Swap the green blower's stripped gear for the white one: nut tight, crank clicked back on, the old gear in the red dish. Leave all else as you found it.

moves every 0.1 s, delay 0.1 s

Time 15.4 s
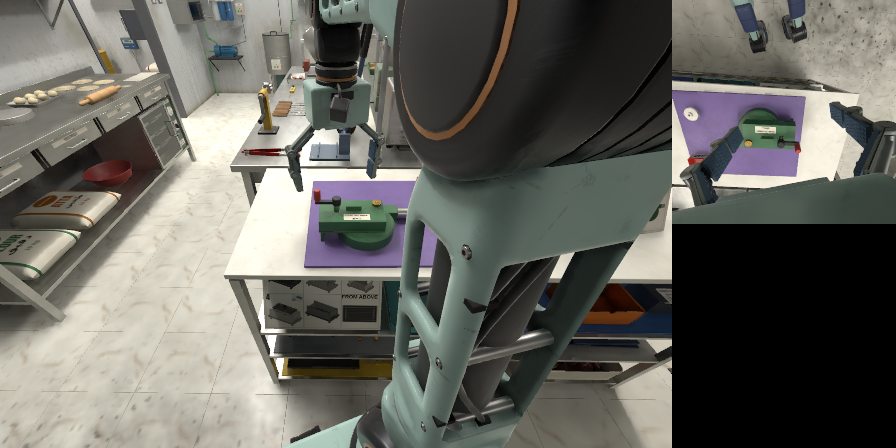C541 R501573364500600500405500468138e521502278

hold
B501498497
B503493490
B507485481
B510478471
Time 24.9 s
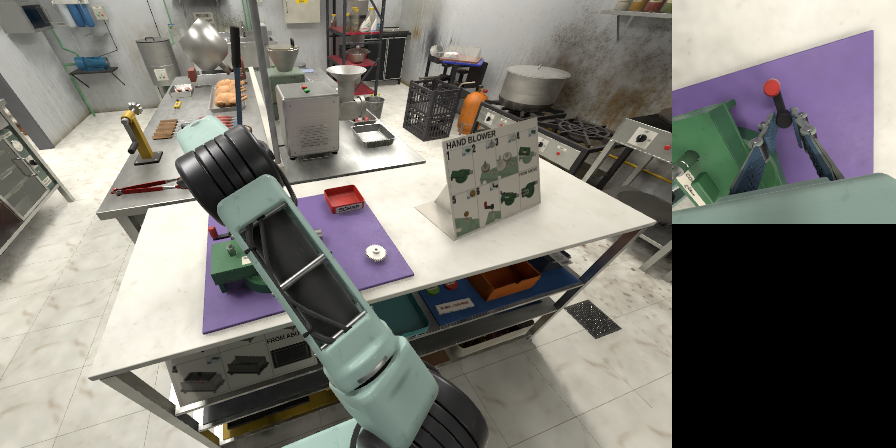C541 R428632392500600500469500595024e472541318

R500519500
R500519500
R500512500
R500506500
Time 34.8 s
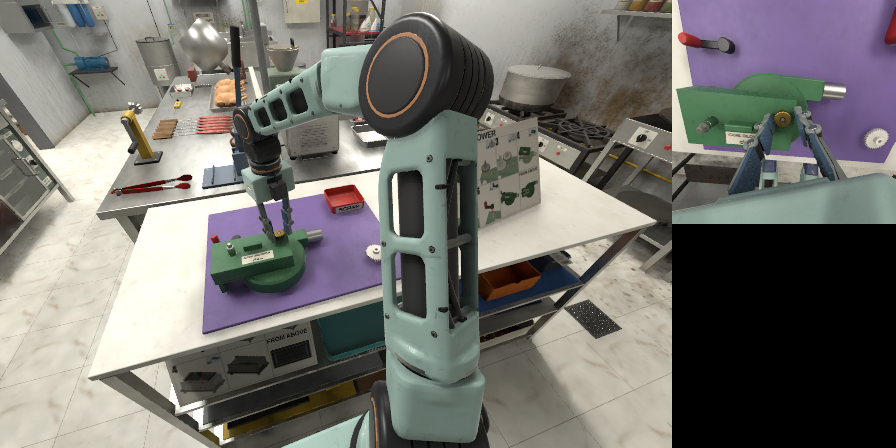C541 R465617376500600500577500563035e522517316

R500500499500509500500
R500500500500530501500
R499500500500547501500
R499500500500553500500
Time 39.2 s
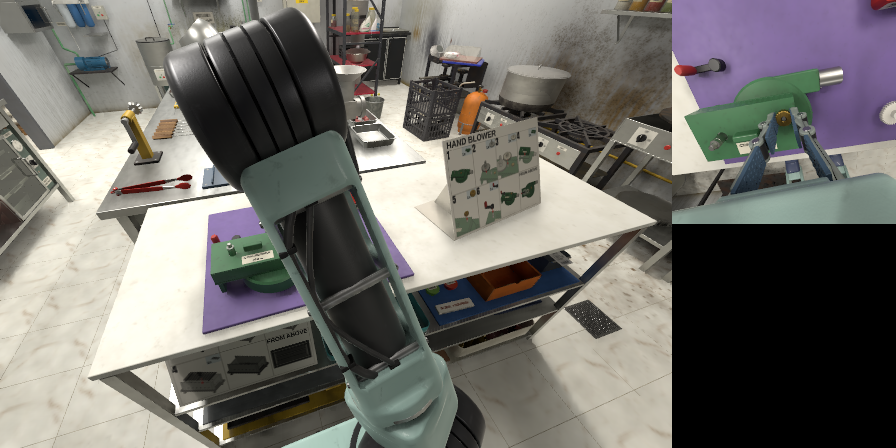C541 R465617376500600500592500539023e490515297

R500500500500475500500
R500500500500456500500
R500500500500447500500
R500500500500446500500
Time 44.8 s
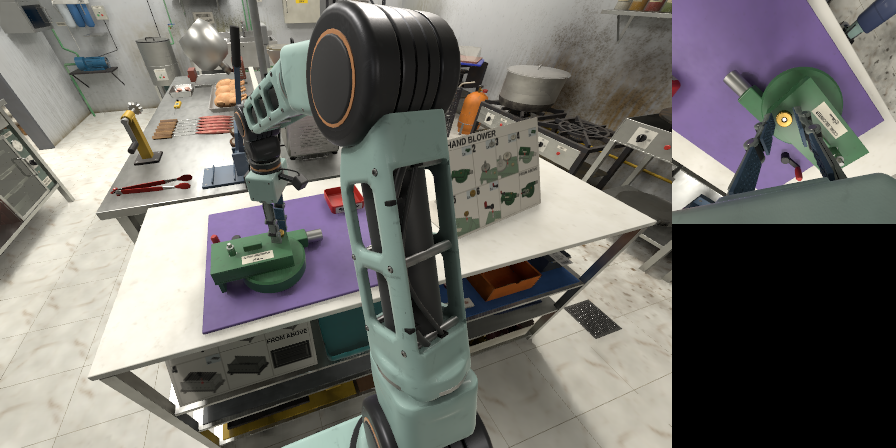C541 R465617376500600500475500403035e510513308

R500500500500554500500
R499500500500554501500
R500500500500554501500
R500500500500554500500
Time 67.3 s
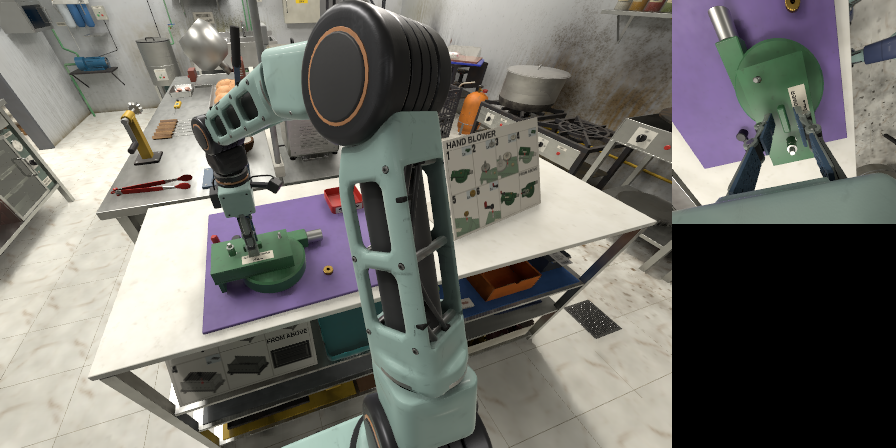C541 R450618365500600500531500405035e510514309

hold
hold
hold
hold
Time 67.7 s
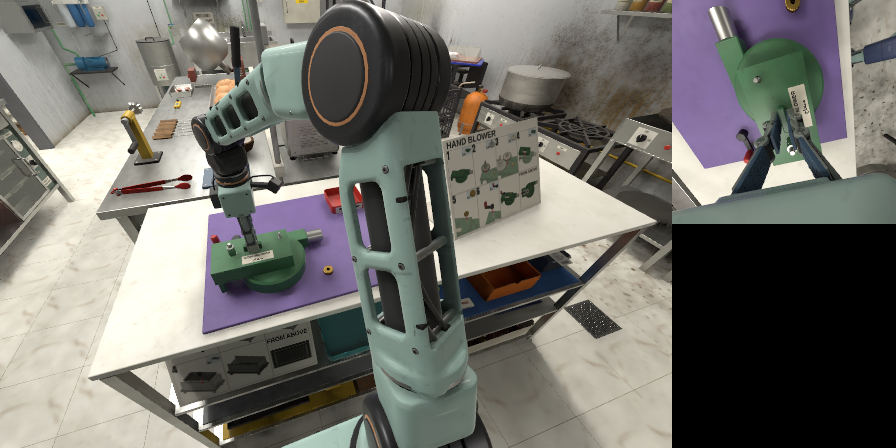C541 R450618365500600500531500405011e510514309

hold
hold
hold
R500495500
R500485500
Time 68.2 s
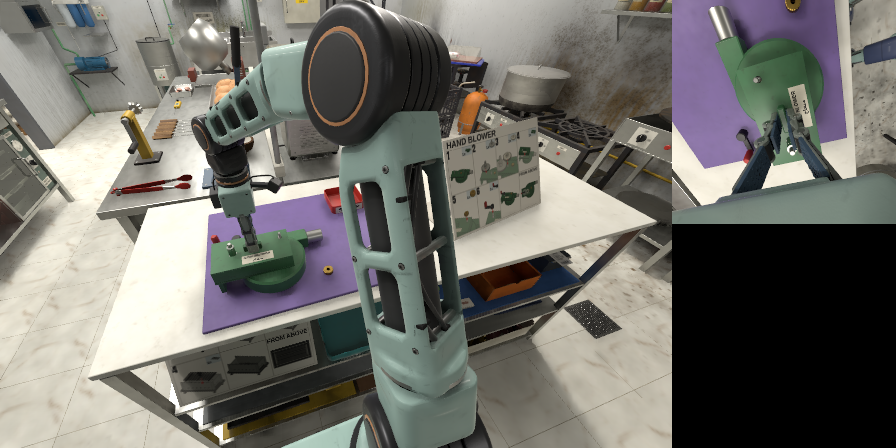C541 R450618365500600500531500405011e510514309

R500475500
R500470500
R500465501
R500457505
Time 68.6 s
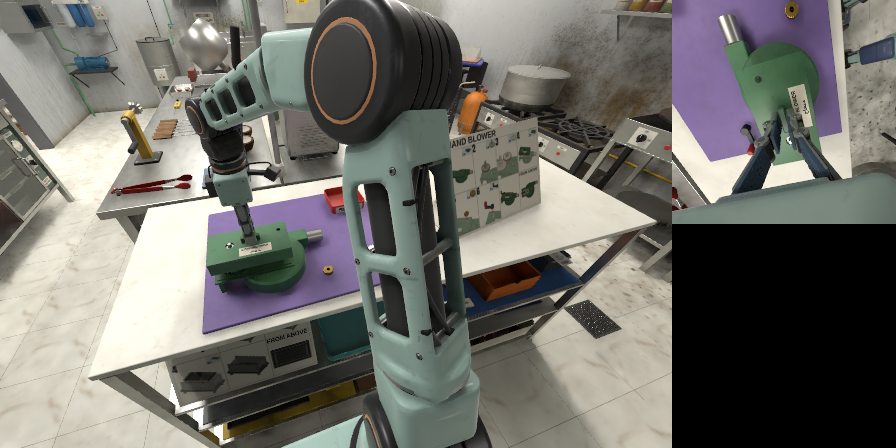C541 R450609365500600500531500405011e511512306

R503463517
R506482536
R508499549
R508502552
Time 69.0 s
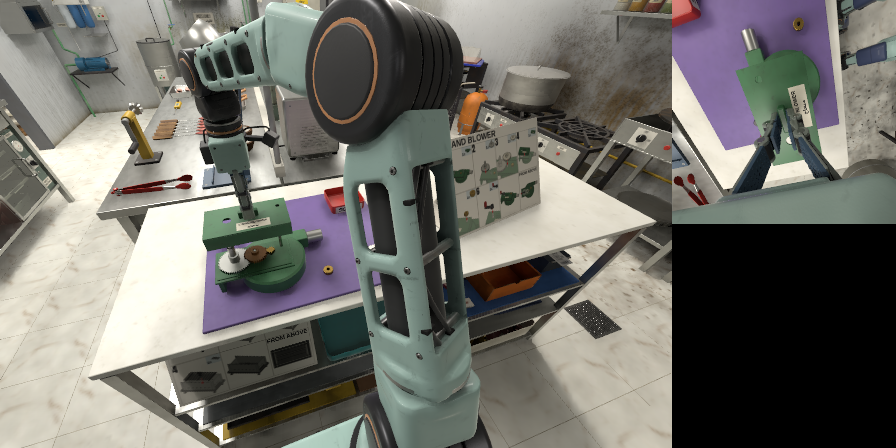C541 R451595373500600500531500405011e510514309

R509502551
R509503551501500500500
R507512547
R505525539
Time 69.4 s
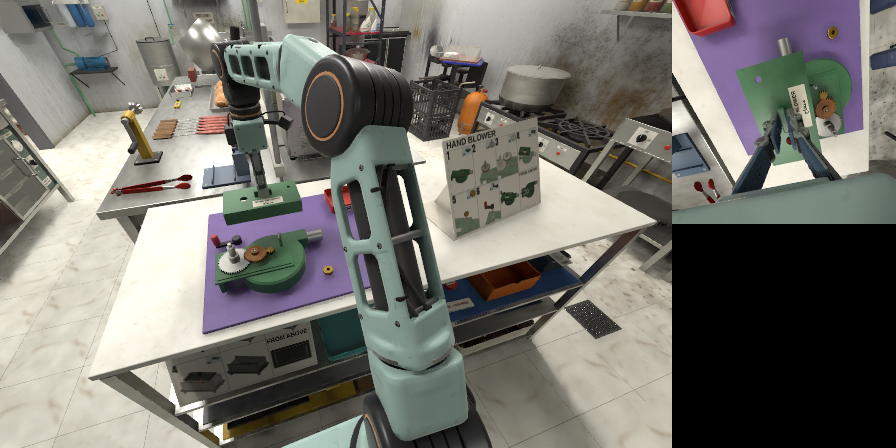C541 R455596396500600499531499405011e506526325

R504537526
R502545513
R500545504
R500538500
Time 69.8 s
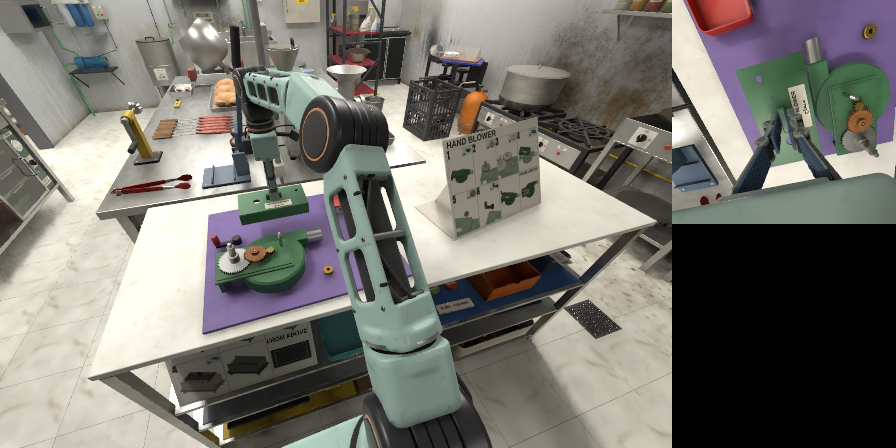C541 R456612408500600500531500405011e504537334

R500525500
R500510499
R500500499
hold
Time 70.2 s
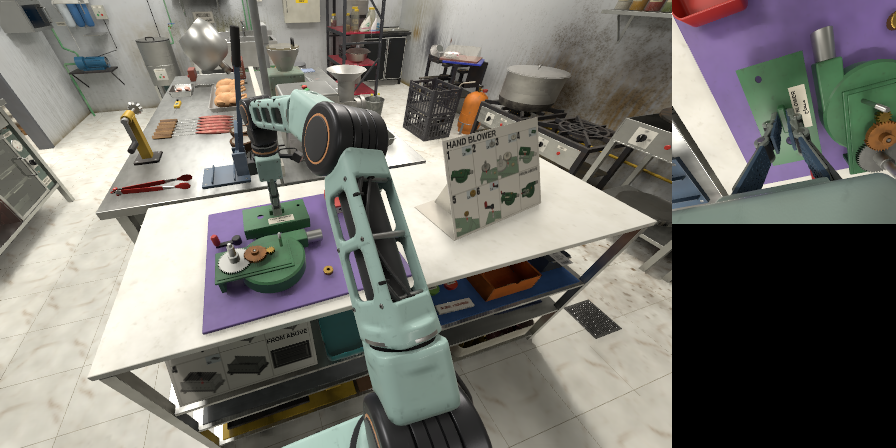C541 R456624408500600500531500405011e505539336

hold
hold
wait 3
R500507500
R500515500
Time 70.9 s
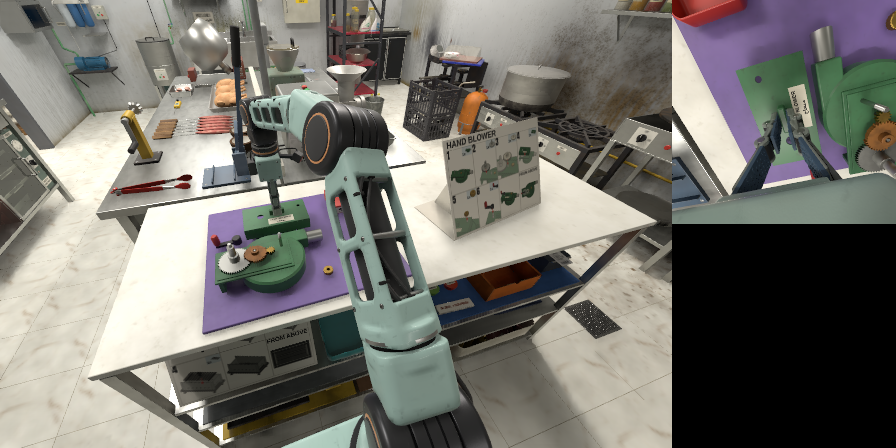C541 R456624408500600500531500405011e505538336

R500515500
R500509500
R500504500
hold
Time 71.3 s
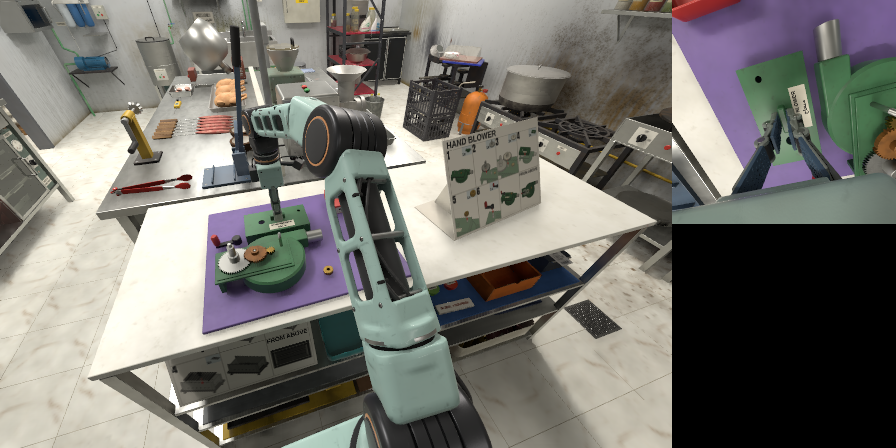C541 R456630408500600500531500405011e504540337

hold
R500501499500500500521
hold
hold
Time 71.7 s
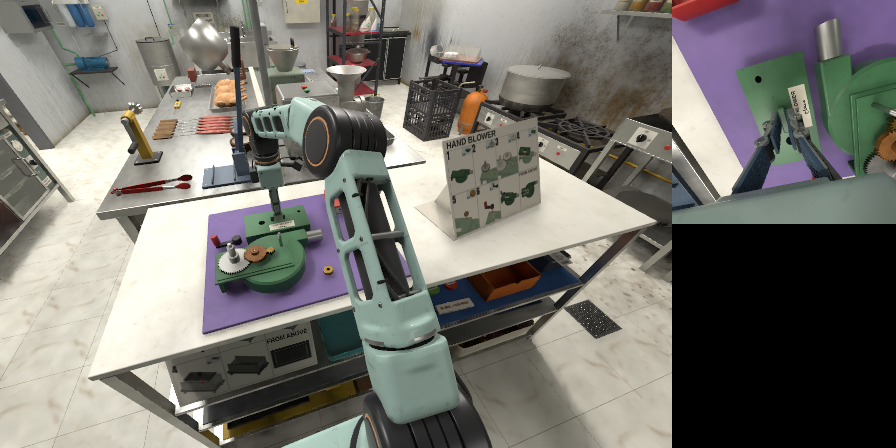C541 R456630408500600500531500405014e504540337

hold
hold
hold
R501490500
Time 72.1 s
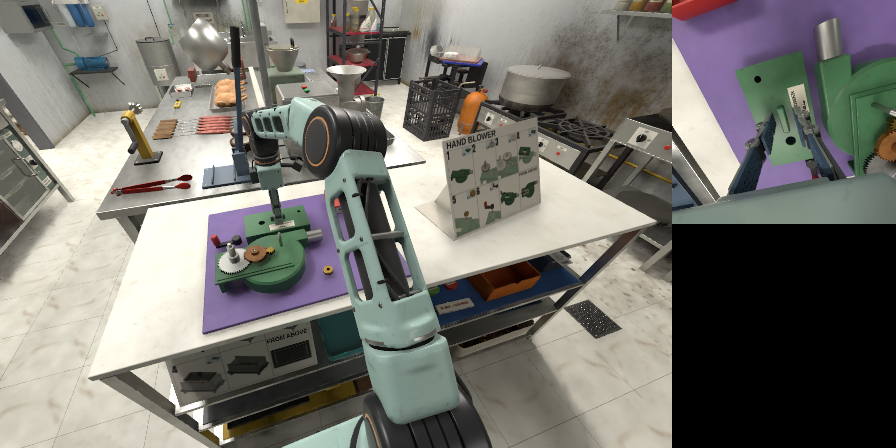C541 R456630408500600500531500405032e504540337

R500472500
R499460493
R497458482
R495467468
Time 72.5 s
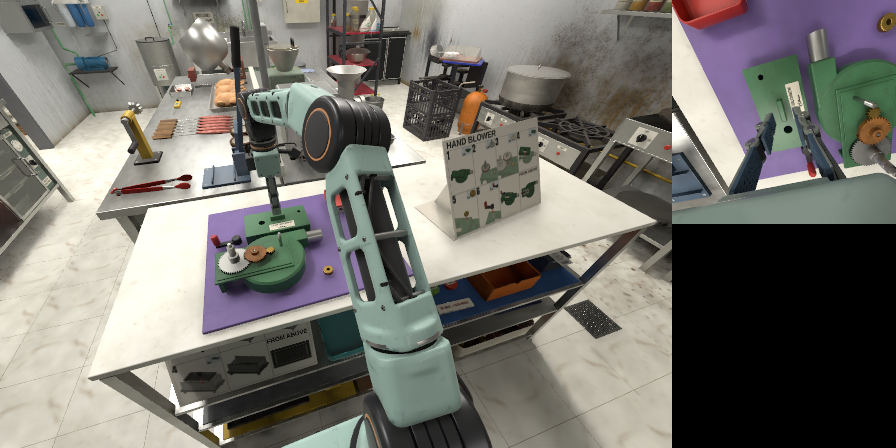C541 R456618406500600500531500405032e505537334

R493483456
R493495449
R492498447e509473470
R492499448
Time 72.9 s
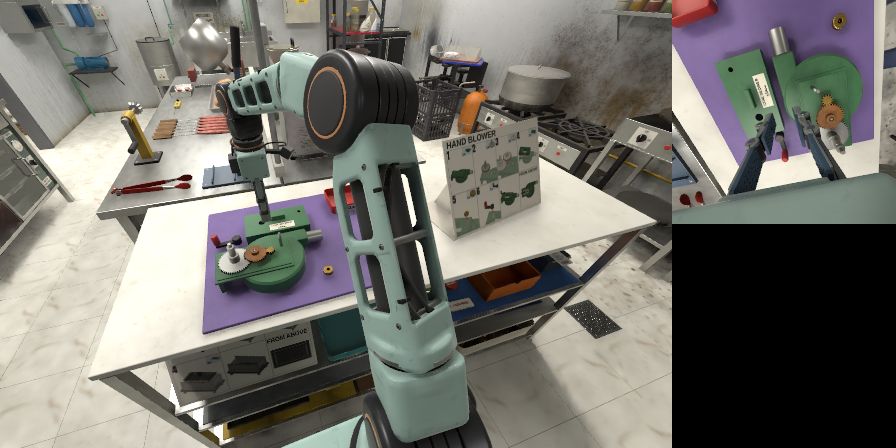C541 R453611386500600501531501405032e508523322

R492501449
R493507458
R495516475
R498518489
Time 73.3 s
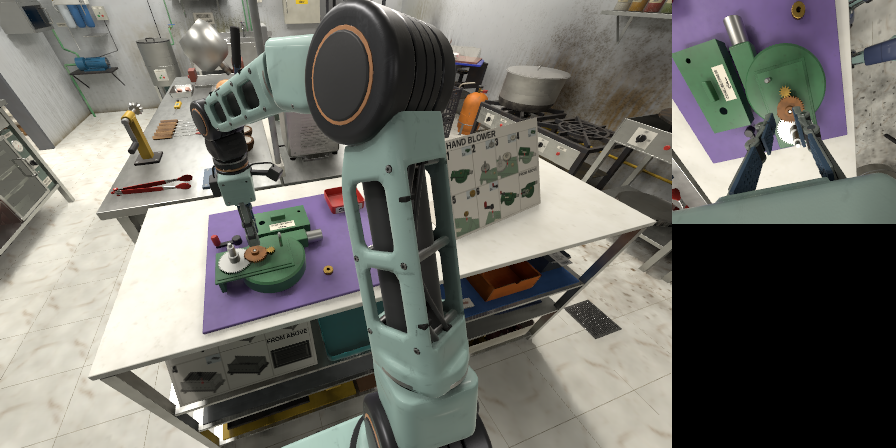C541 R450613367500600501531501405032e510514309

R500510497
hold
hold
R500500500
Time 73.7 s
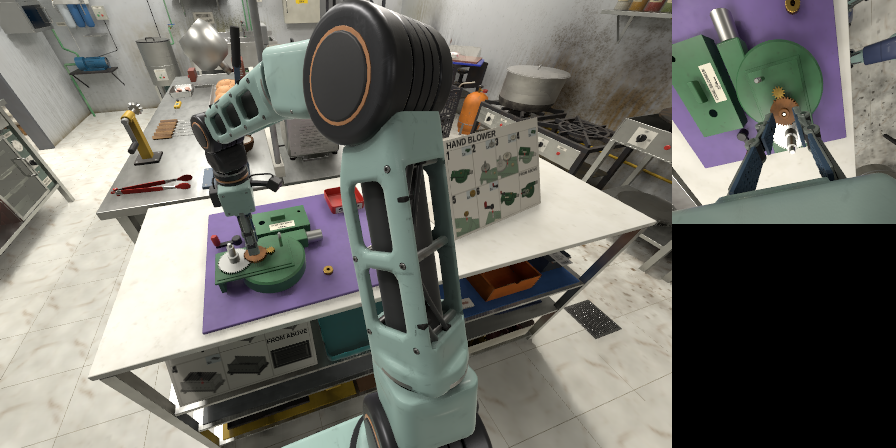C541 R450617365500600500531500405032e510514309

hold
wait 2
R499507500
R499514500
R500515500
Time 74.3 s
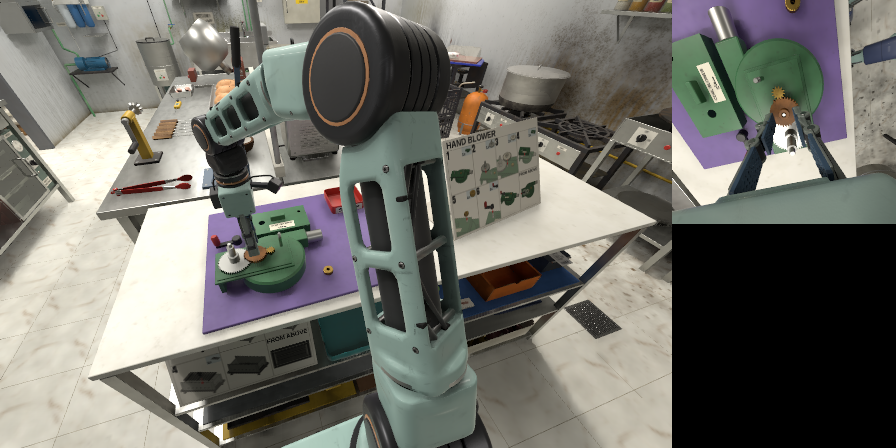C541 R450619365500600500531500405032e510514310

R500510500
hold
hold
hold
hold
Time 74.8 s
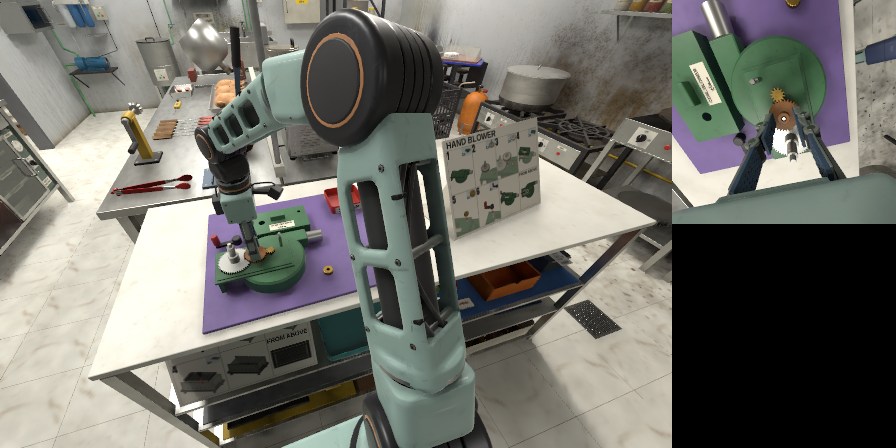C541 R450622365500600500531500405032e509515311

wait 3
R500502500500500500490
R500502500500500500490
R500502500500500500468
hold
hold
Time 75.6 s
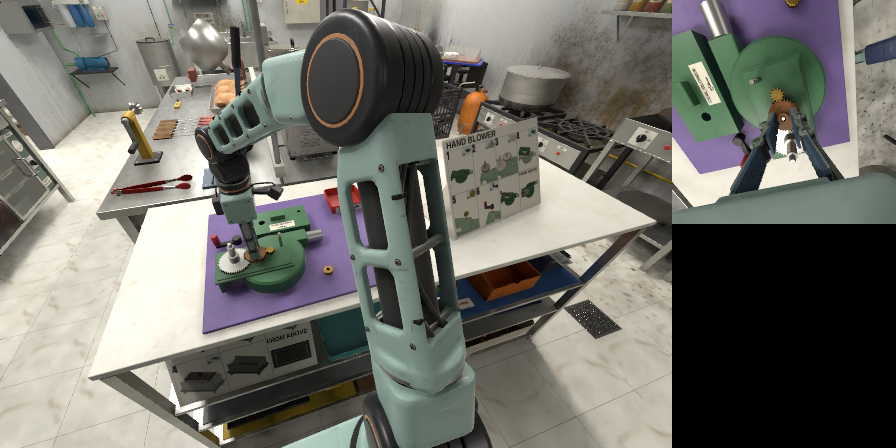C541 R450622365500600500531500405022e509515311

hold
hold
hold
hold
hold
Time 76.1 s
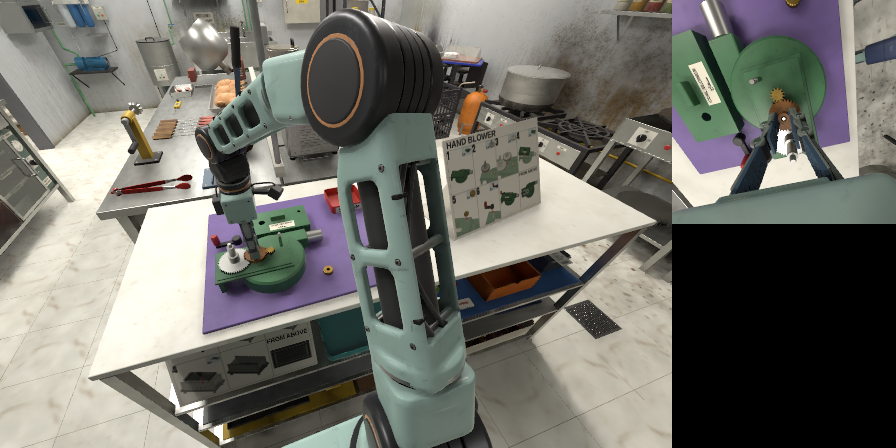C541 R450622365500600500531500405019e509515311

hold
hold
R500496500
R500487500
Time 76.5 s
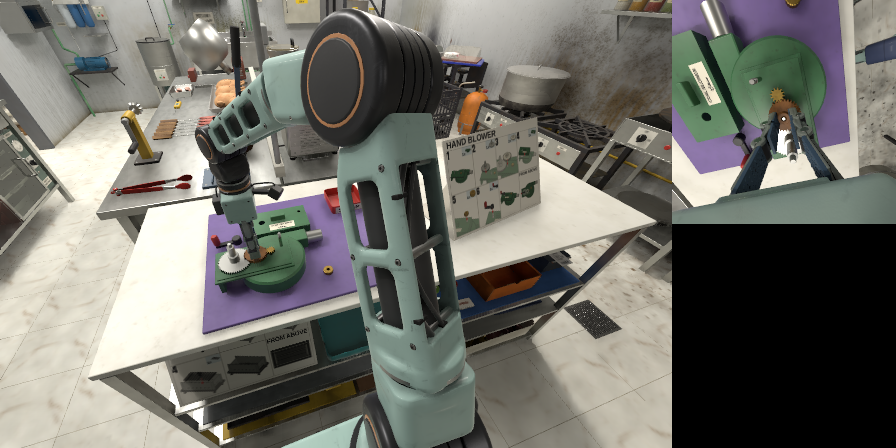C541 R450622365500600500531500405018e509515311

R500477500
R500473499500502500500
R504473506501505500500
R513473517501509501500
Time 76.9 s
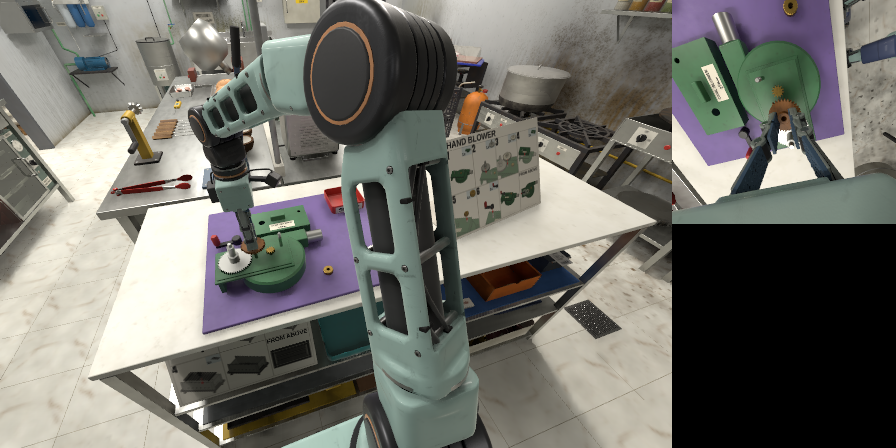C541 R450612365500600500529500404018e510513308

R522480527501511501500
R529491535501511501500
R531500538501510500500
R532504540502510500500
